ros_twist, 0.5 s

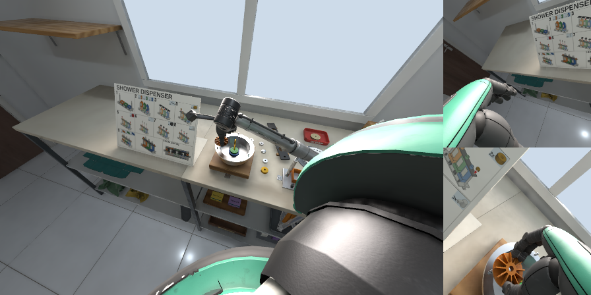R 448 -282 147, 3 -2 -100, 81 -59 3, 38, tips 15 19 124, 23 72 125, 7 73 125, -10 42 57, -22 41 51. L 381 197 391, 0 0 -100, -100 0 0, 96, tips 15 12 123, 21 -106 124, 4 -106 125, -13 -107 122, -28 -104 102. Base. Head -32 45. Camera 83 -42 554, 58 -37 -72, -53 -85 2

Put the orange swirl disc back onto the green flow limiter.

right_twist: {linear: {x: -0.035, y: -0.100, z: 0.006}, angular: {x: 0.00, y: 0.00, z: -0.09}}
right_gripper: {position: 0.023}
right_thumb: {thumb_x: 0.000, thumb_y: 0.000, thumb_z: 0.000}
right_index: {index_x: 0.000, index_y: 0.000, index_z: 0.000}
right_middle: {middle_x: 0.000, middle_y: 0.000, middle_z: 0.000}
right_ring: {ring_x: 0.000, ring_y: 0.000, ring_z: 0.000}
right_little: {little_x: 0.000, little_y: 0.000, little_z: 0.000}
left_twist: {linear: {x: 0.000, y: 0.000, z: 0.000}, angular: {x: 0.00, y: 0.00, z: 0.00}}
left_gripper: {position: 0.096}
left_thumb: {thumb_x: 0.000, thumb_y: 0.000, thumb_z: 0.000}
left_index: {index_x: 0.000, index_y: 0.000, index_z: 0.000}
left_middle: {middle_x: 0.000, middle_y: 0.000, middle_z: 0.000}
left_ring: {ring_x: 0.000, ring_y: 0.000, ring_z: 0.000}
left_little: {little_x: 0.000, little_y: 0.000, little_z: 0.000}
cmd_vel: {linear: {x: 0.000, y: 0.000}, angular: {z: 0.000}}
head: {pan: 0.00, tilt: 0.00}
